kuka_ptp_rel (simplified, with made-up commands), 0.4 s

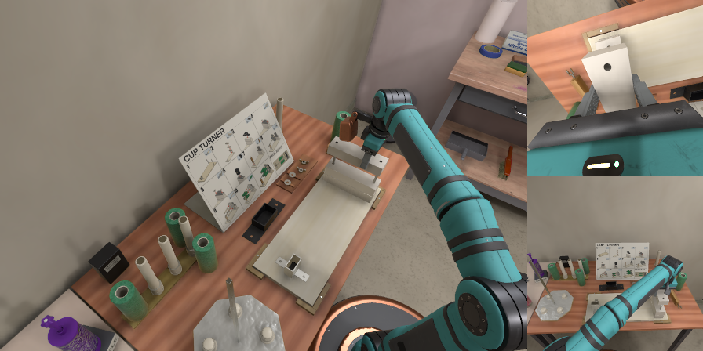R joints 66 -10 102 1 87 -48, 270 -451 185, 3 -1 -100, 30 95 0, 56. Base. Camera 383 361 948, 19 -63 -76, -95 -31 2

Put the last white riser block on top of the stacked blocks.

PTP_REL {A1 0.18, A2 -0.09, A3 1.17, A4 0.00, A5 -1.07, A6 -0.21}
GRIP(46.5)
